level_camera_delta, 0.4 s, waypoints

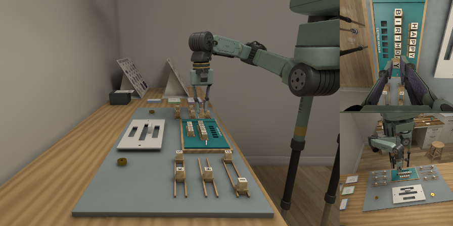R 121 229 806, 3 100 -1, -100 3 2, 17. Base. Camera 340, 0 30 95, 100 2 0

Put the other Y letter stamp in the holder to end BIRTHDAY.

R496530522501500500495 B500500500
